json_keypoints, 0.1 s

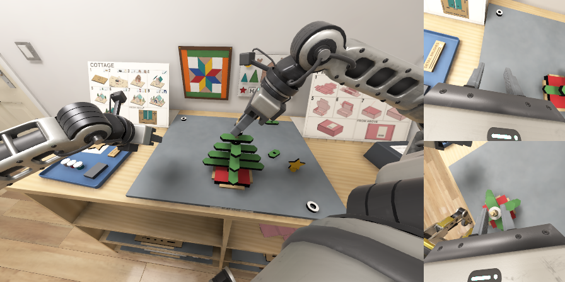R 343 -262 195, 40 30 -87, 60 -80 0, 27. L 524 -62 119, 53 -47 -70, -67 -74 0, 44. Base. Head -31 39. Camera 113 -44 403, 66 -40 -63, -52 -86 0
{"right": {"points": [294.9, -298.2, 299.3, 329.2, -243.5, 195.5, 357.0, -280.9, 195.4]}, "left": {"points": [460.6, -4.7, 203.4, 502.8, -85.2, 118.8, 545.2, -37.8, 118.8]}, "base": [0.0, 0.0, 0.000], "head": [-0.542, 0.686]}

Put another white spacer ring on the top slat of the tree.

{"right": {"points": [295.0, -298.4, 285.6, 337.0, -253.8, 181.9, 349.8, -271.0, 181.8]}, "left": {"points": [460.6, -4.6, 203.4, 502.8, -85.1, 118.8, 545.2, -37.7, 118.8]}, "base": [0.0, -0.1, 0.000]}
